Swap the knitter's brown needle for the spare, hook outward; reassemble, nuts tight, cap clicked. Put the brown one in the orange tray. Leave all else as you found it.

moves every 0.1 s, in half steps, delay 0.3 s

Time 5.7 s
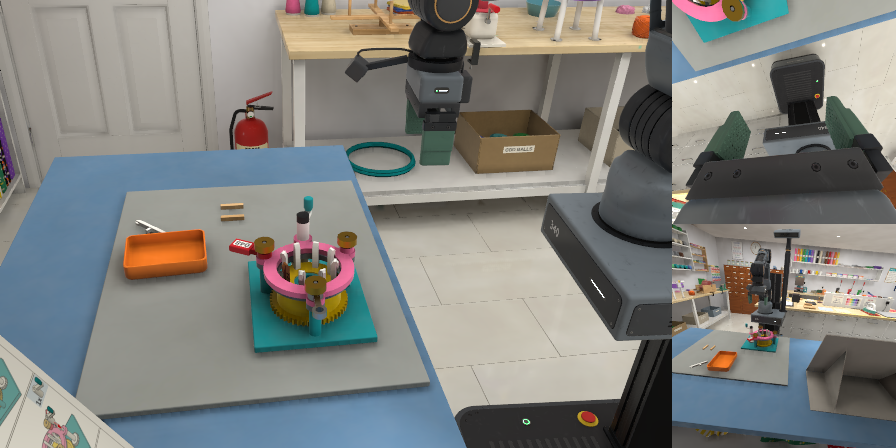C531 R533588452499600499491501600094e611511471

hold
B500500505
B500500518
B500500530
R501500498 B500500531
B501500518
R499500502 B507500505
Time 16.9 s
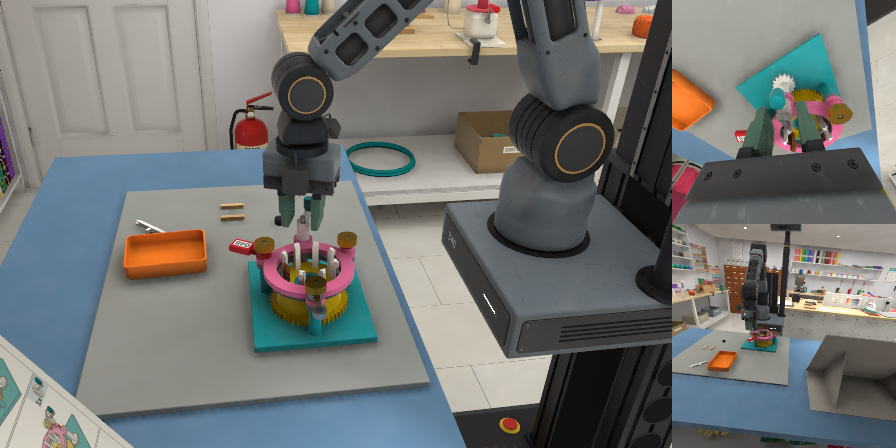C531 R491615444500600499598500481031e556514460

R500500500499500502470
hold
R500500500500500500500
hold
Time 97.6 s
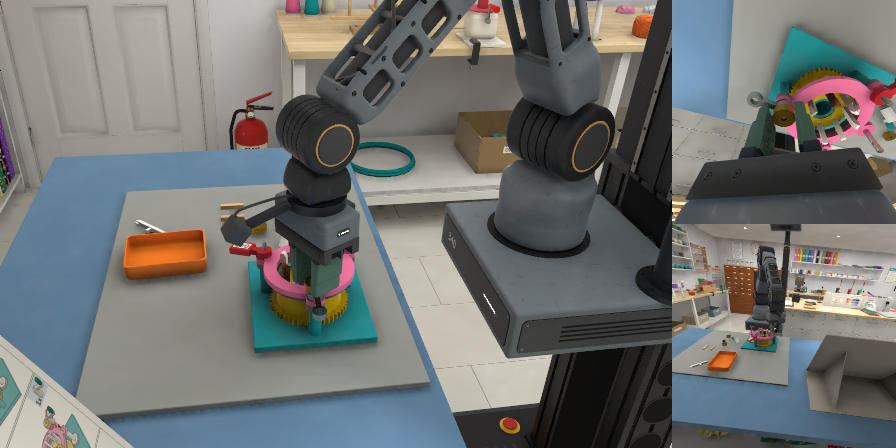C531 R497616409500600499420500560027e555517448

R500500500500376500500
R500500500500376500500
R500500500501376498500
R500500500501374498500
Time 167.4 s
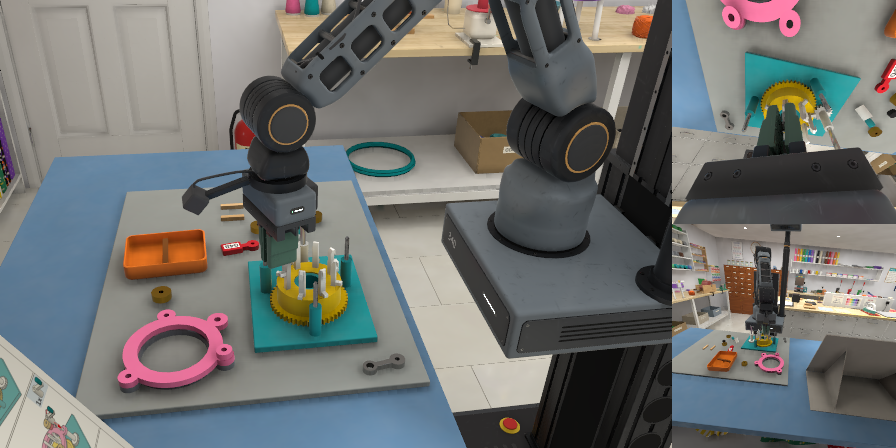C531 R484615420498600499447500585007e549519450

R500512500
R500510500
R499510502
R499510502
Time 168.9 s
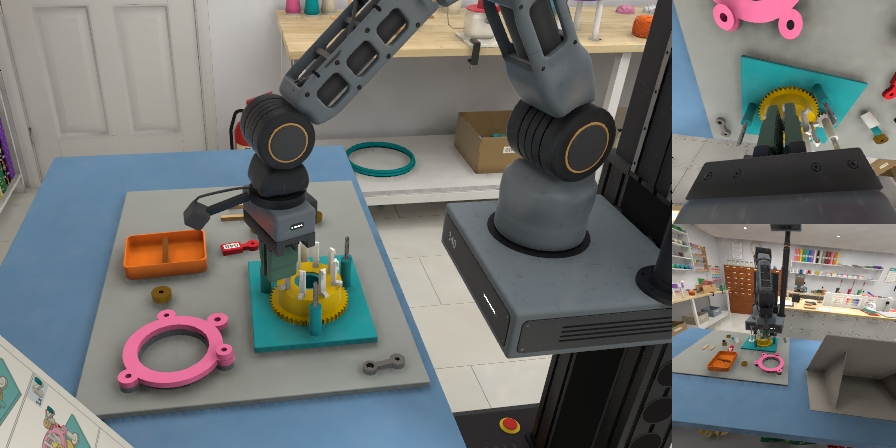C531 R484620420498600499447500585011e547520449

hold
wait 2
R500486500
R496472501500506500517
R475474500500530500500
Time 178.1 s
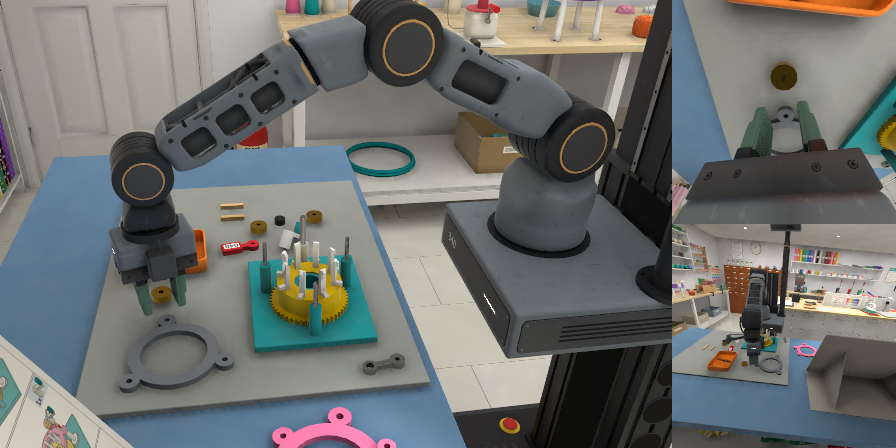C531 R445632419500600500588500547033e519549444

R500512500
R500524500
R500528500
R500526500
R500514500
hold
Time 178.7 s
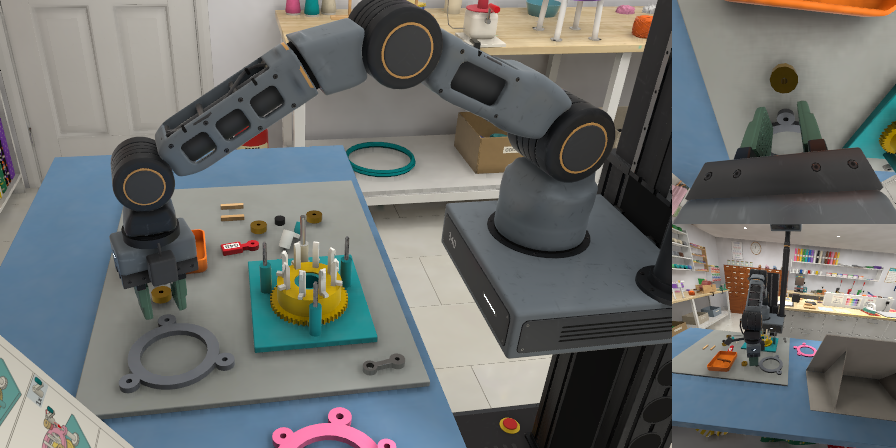C531 R445635419500600500588500547033e518551444

R500500500
R500500500502500501467
hold
hold
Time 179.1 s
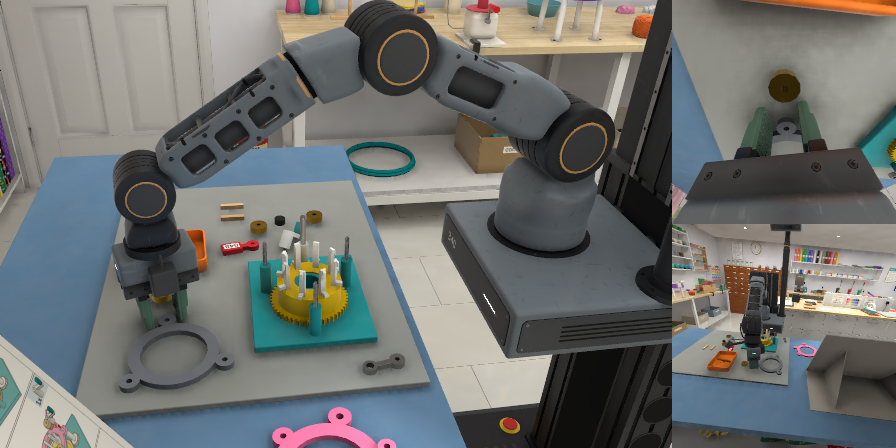C531 R445638419500600500588500547033e517552444

hold
hold
hold
R500500500
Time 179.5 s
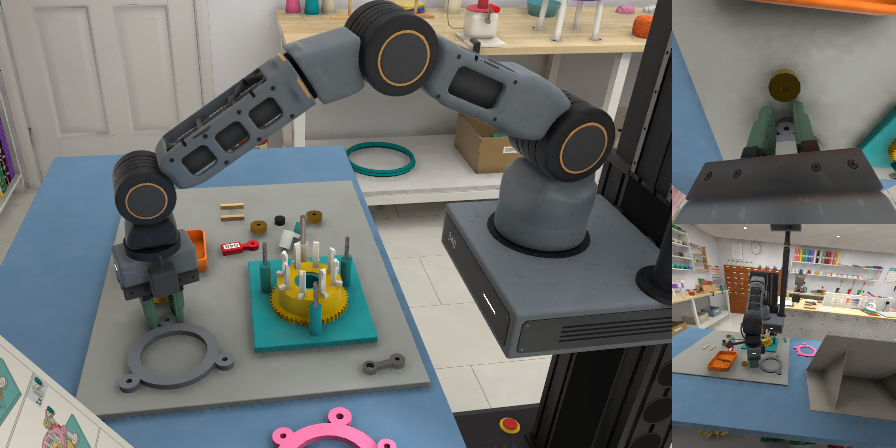C531 R445638418500600501588500547022e517552444

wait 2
R500496500
R500484500
R506452502500496500500
R513418506498490499500
R531402515498476499500
R551404524500460500500
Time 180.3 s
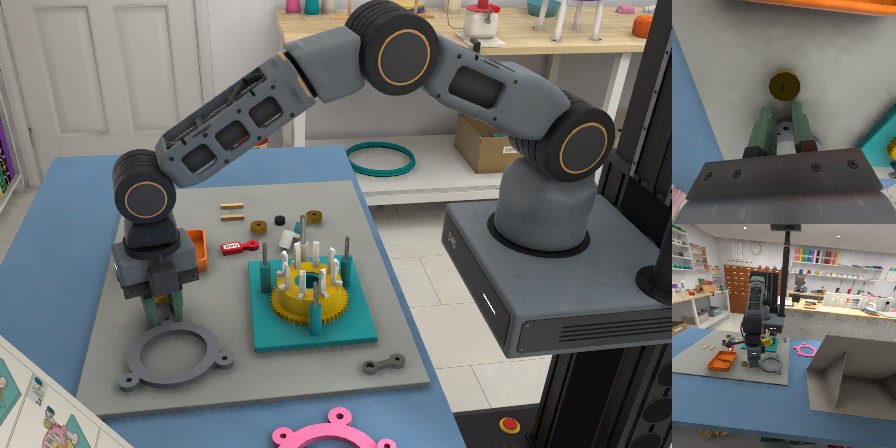C531 R445636418500600501588500547021e519550444

R567422532500444500500
R580440538501434498500
R588460541501428498500
R588474539501428498500
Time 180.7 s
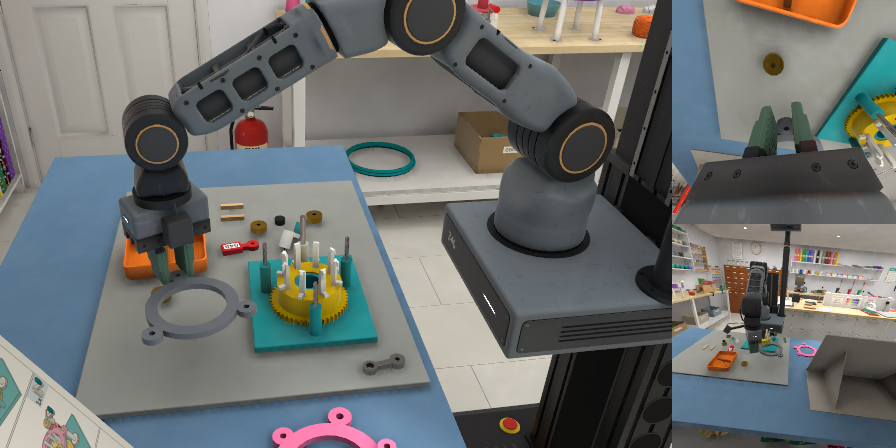C531 R453616422499600500576501565021e530533448

R571502533501442498500
R547524522501460498500
R523528512501480498500
R508514503
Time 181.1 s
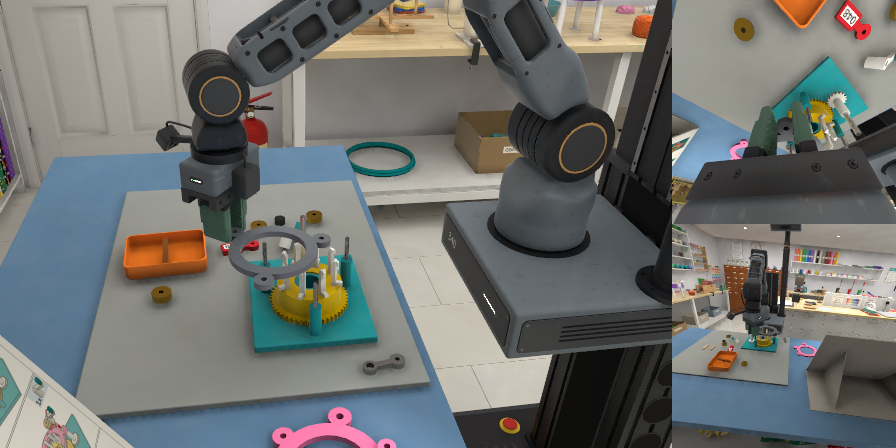C531 R470609430498600500535501594021e544521454

R502506501
R500502500
hold
hold
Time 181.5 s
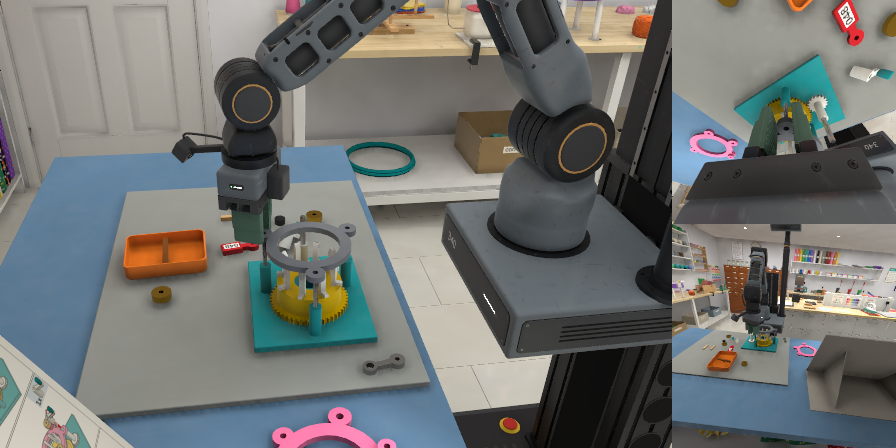C531 R475613432499600500523500597021e545521454

R500502500
R500506500
R500510500
R500512500
R500512500
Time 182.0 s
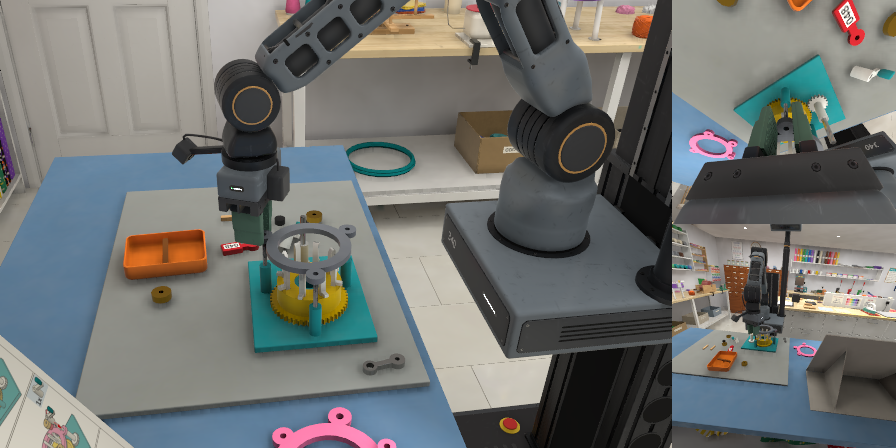C531 R475614432499600500523500597021e544521454

R500510500
R500510500500498500500
R500512500
R500512500
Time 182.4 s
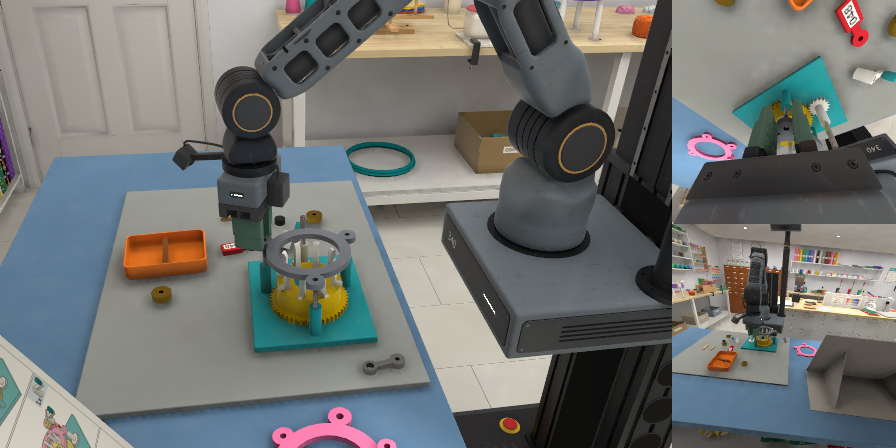C531 R475616432499600500523500597021e543521454

R500512500
R500510500
R499510502
R499510502
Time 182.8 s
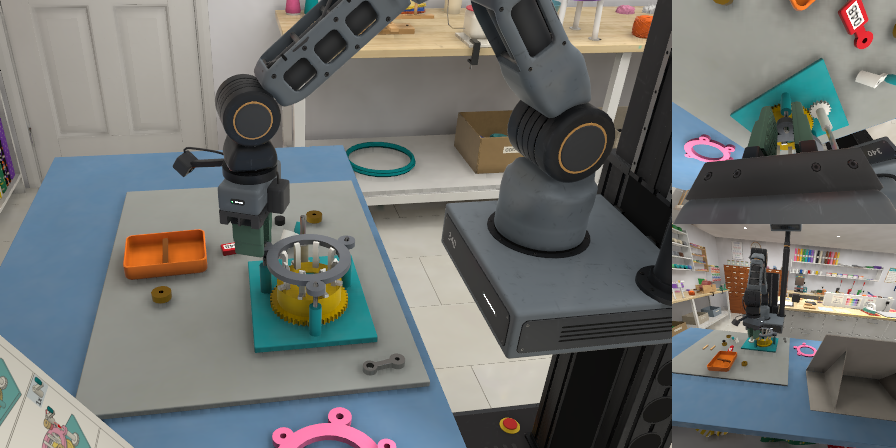C531 R475619432499600500522500597021e542522454

R500512500
R500512500
R500512500
R500512500
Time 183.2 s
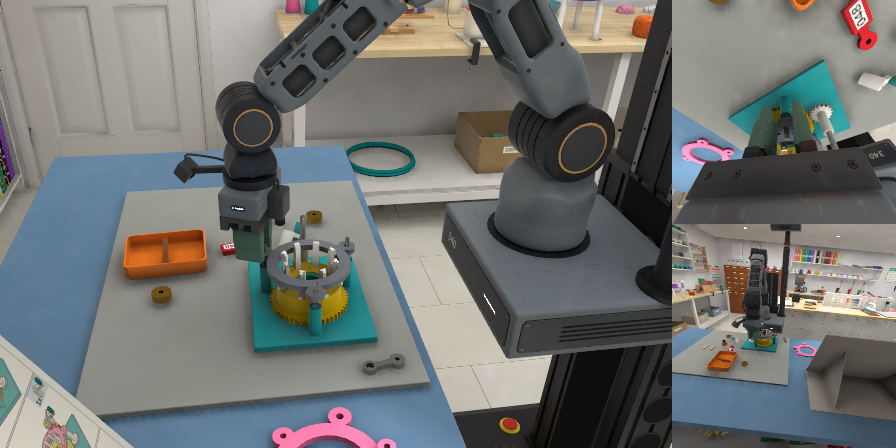C531 R475621432499600500523500597021e541523453

R500512500
R500508500
hold
R500500500
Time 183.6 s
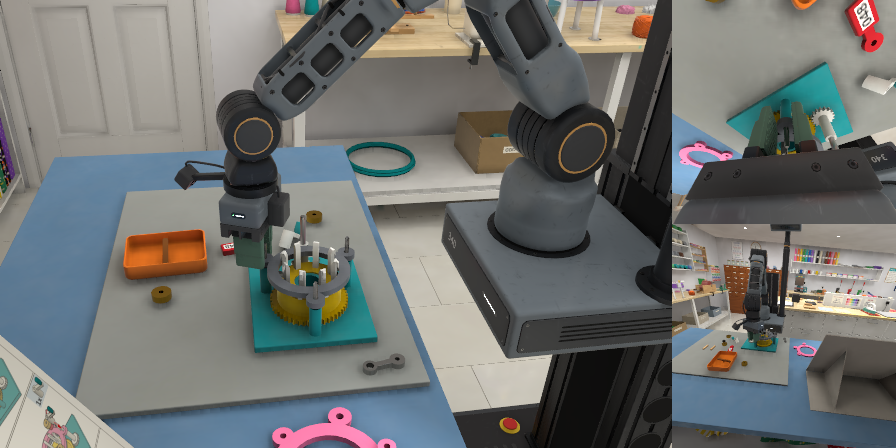C531 R475624432499600500523500597021e540524453

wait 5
R500500500500500500512
hold
hold
hold
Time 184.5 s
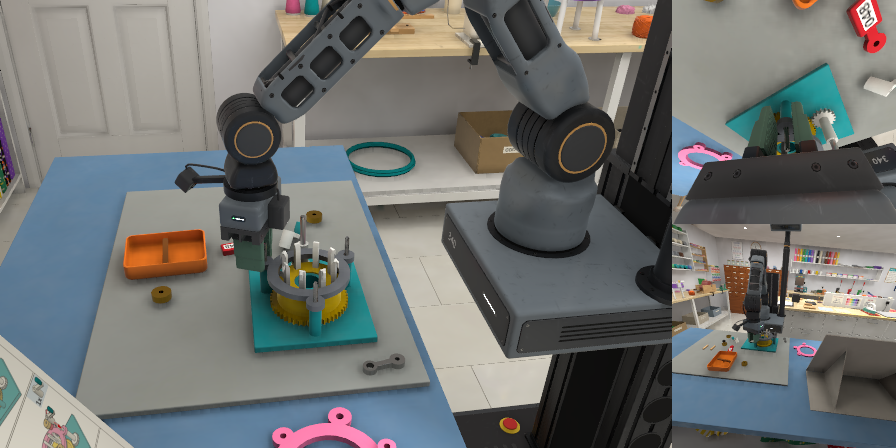C531 R475624432499600500522500597021e540524453

hold
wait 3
R500488500
R500472500
R501440496
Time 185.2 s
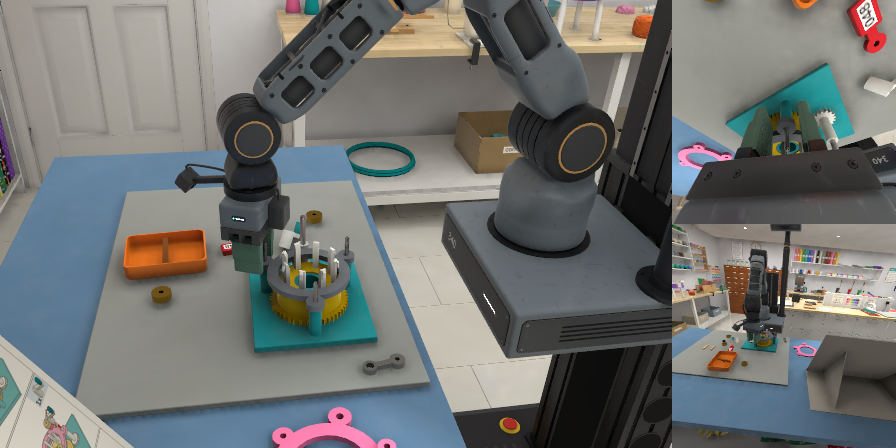C531 R475624432499600500522500597033e540524453

R501412490500502500500
R505398472500506500500
R510408453500508500500
R513440424500512500500
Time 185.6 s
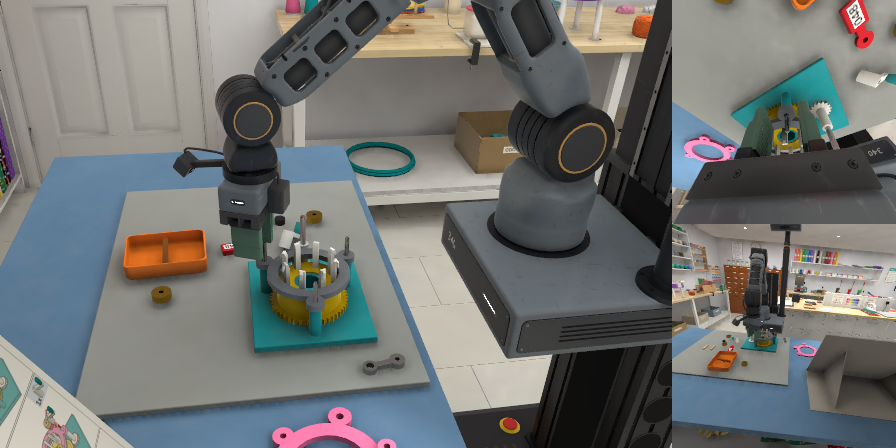C531 R475612431499600500523500597033e545520454

R517480402500514500500
R519520395501516498500
R518542396500516500500
R517556400500516500500
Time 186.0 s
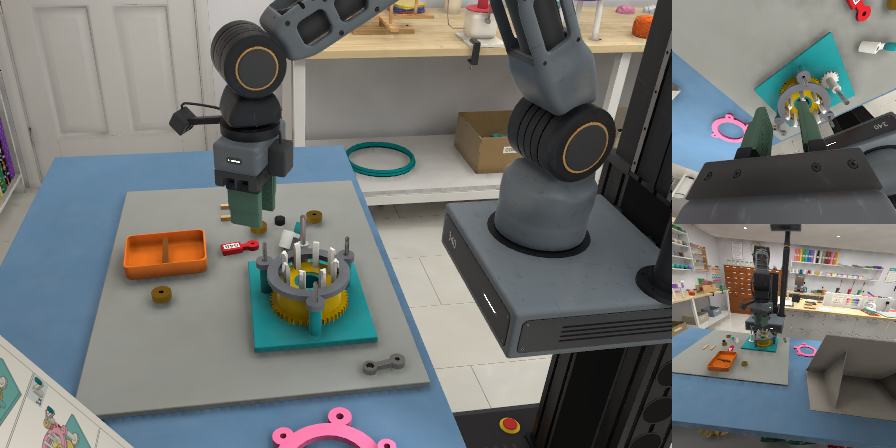C531 R478599417499600500531500595033e549519451

R518564403498514499500
R518568405498514499500
R517570408498514499500
R516574410497514501500
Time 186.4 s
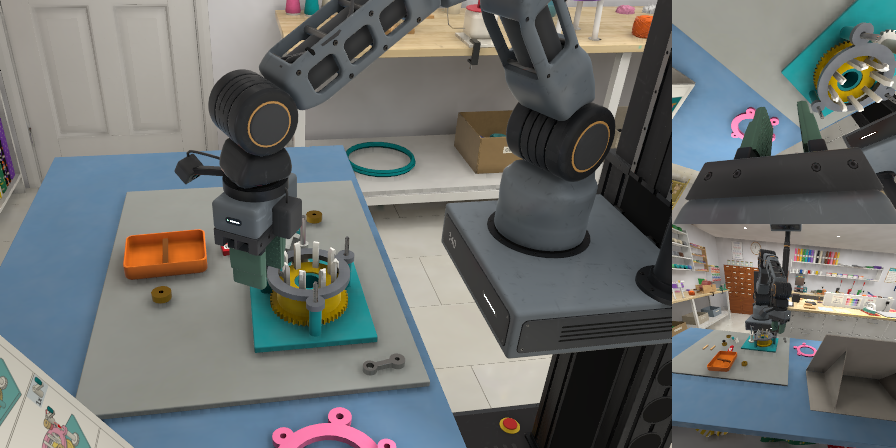C531 R482610396499600501541499591033e545525440

R515576419497512501500
R512572439500510500500
R508566458500506500500
R503544480
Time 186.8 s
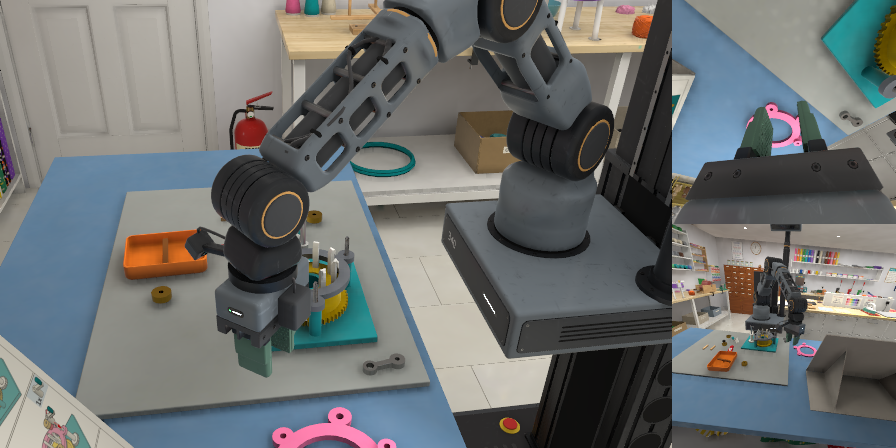C531 R485624377499600500550500587033e540535428

R500522494
hold
hold
R500500500
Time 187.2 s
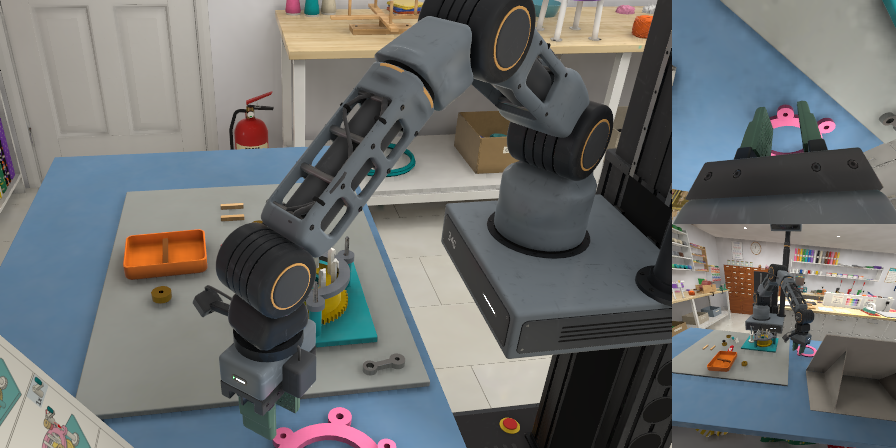C531 R486634372500600501552500585033e538541422

hold
R500502500
R500512500500502500500
R500524500
R500528500
R500526500498500499500
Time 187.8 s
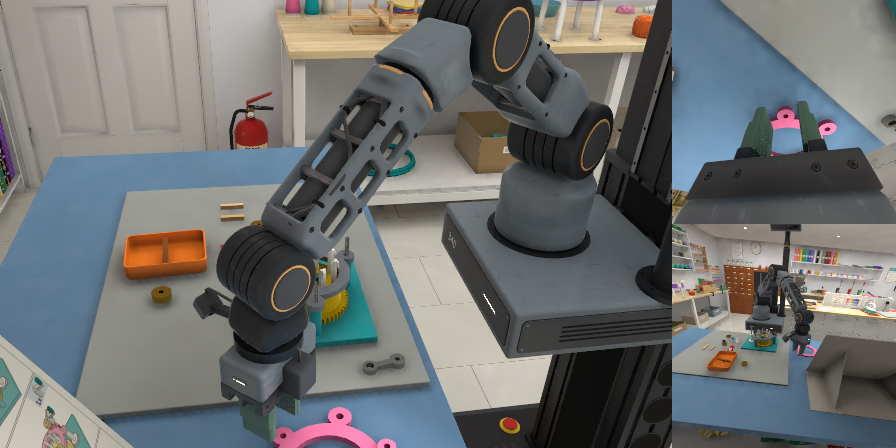C531 R486634372500600500552500585033e538541422

R500516500
R499506502
hold
R500500500500500500467
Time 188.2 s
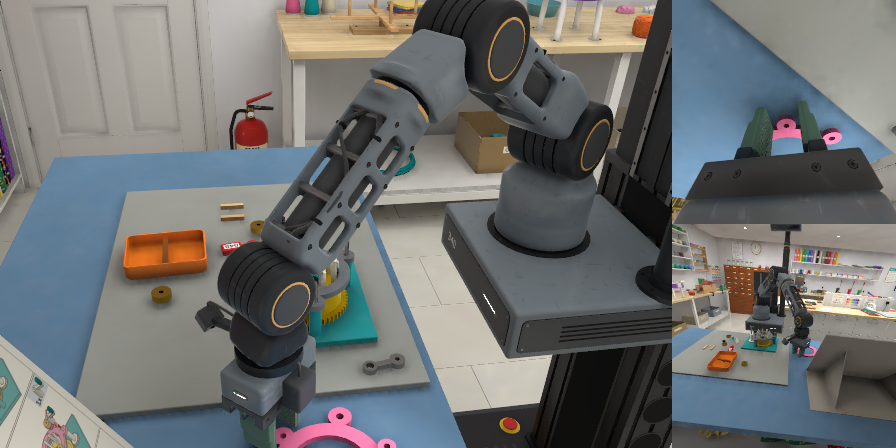C531 R486639372500600500553500585033e537543421

R500500500
hold
hold
hold
hold
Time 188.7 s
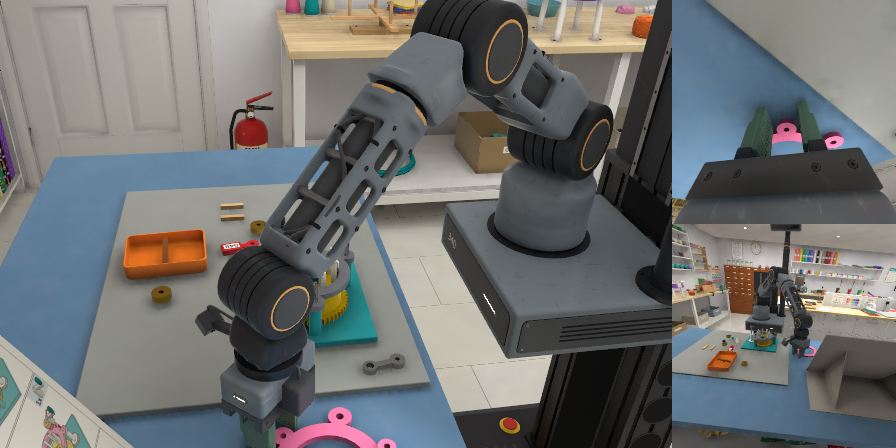C531 R486640372500600500553501585031e537544421

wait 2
R500494500
R500484500
R501452504
R498418512500498500500
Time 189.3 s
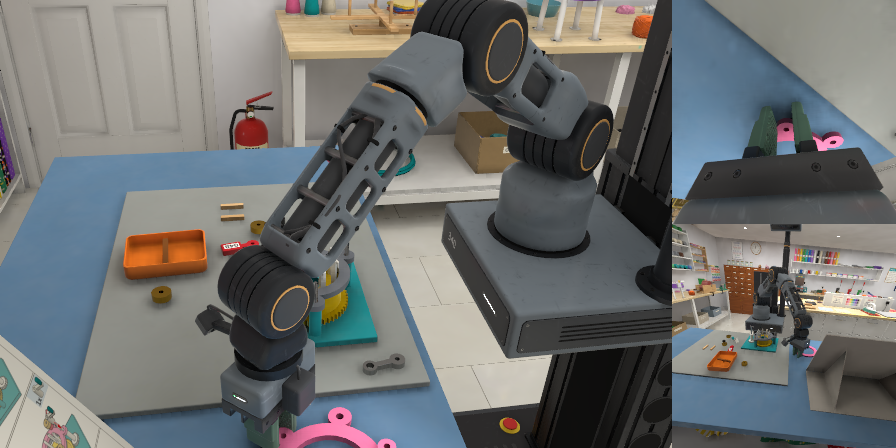C531 R486640372500600500553501585021e537544421

R493396532500496500500
R491398550500492500500
R486414573501490498500
R483432592501486498500
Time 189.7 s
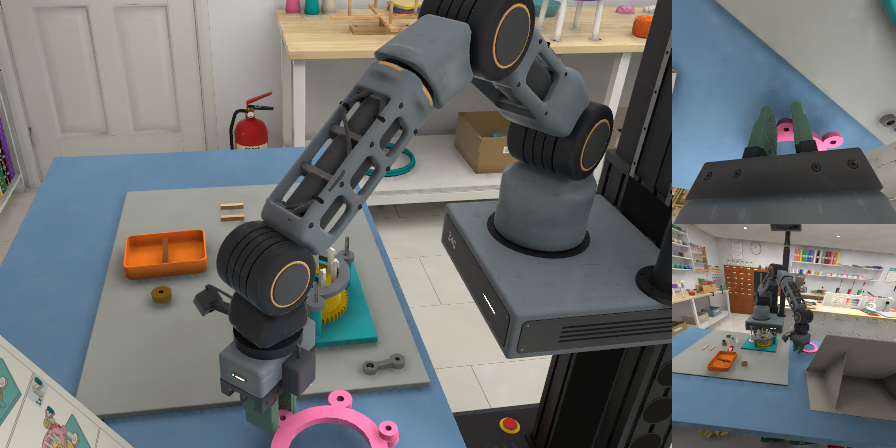C531 R486628374499600499552501585021e540536426

R480454607500484500500
R480472614500484500500
R479482617500484500500
R477486617500482500500
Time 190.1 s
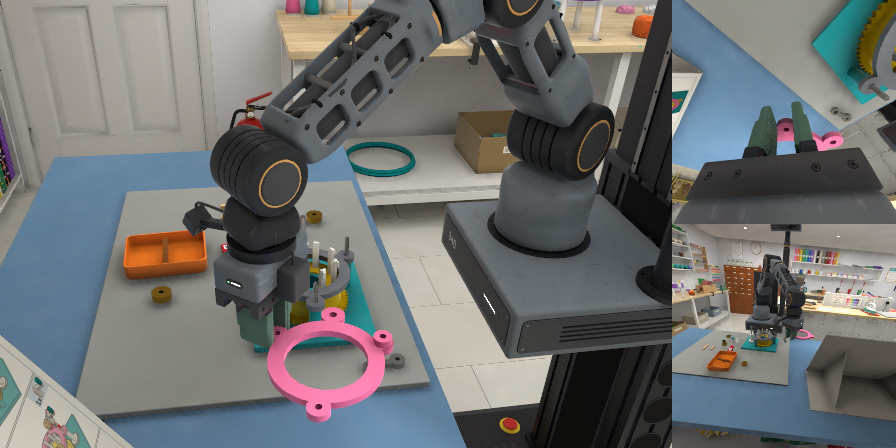C531 R483611390499600499544501590021e545525438

R479490617502482501500
R480494616503482499500
R482504595501486498500
R486514571500490500500
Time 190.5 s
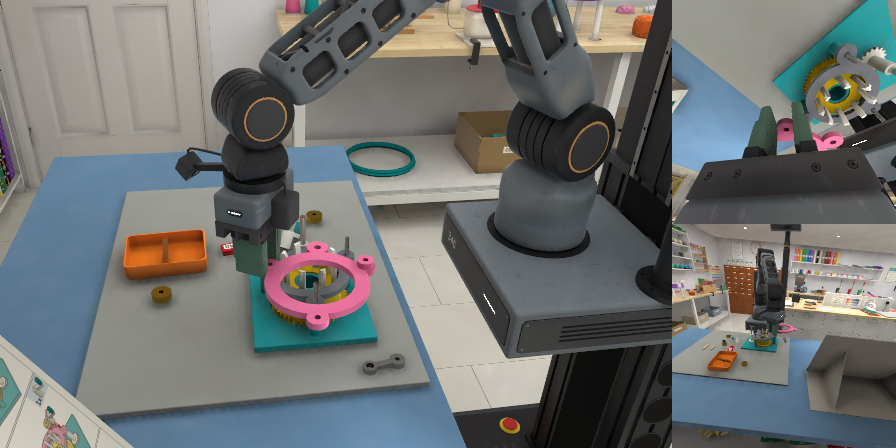C531 R478608414499600499533502594021e547520450

R493516540
R499510515
R499504502
hold
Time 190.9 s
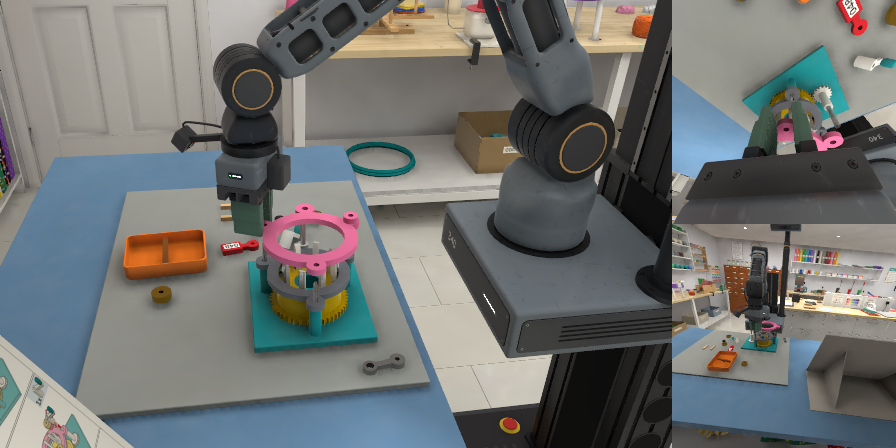C531 R475609432499600499524501597021e546519455

hold
hold
R500500500
R498504499501498498500
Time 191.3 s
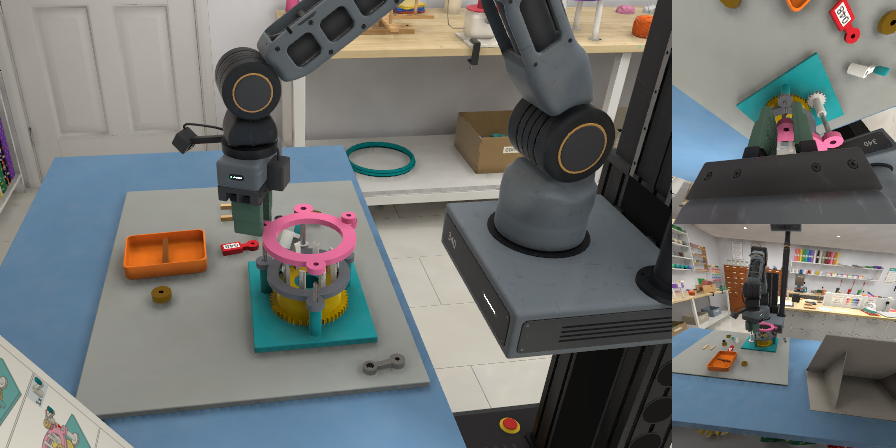C531 R475610433499600499524501597021e546520455

R498508499
R498510499
R500510500
R500512500
R500512500
R500510500
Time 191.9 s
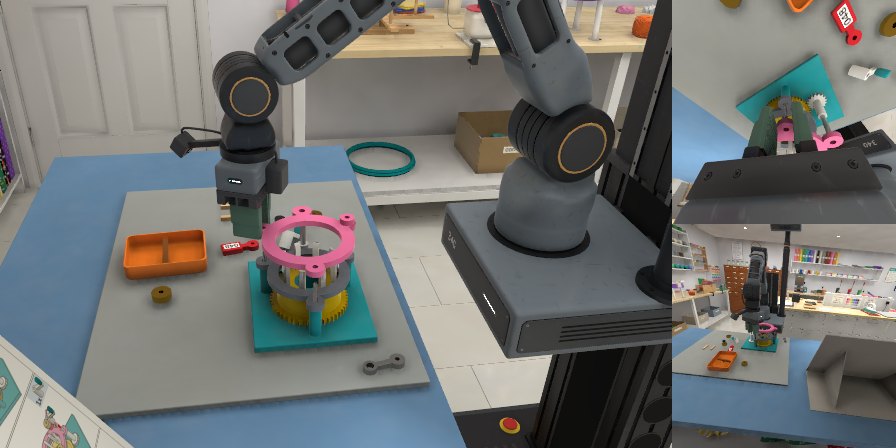C531 R474611432499600500523500597021e545520455

R500510500
R500512500
R500510500
R500510500
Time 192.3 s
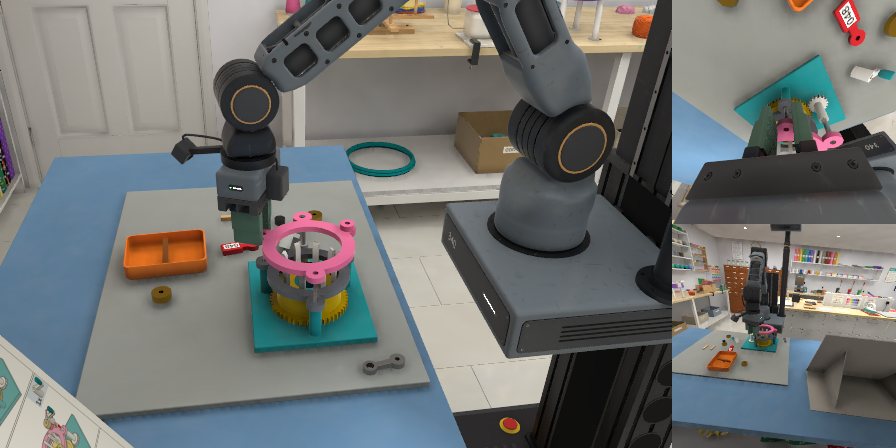C531 R475614432499600500523500597021e544521454

R500510500
R500512500
R500510500
R500510500
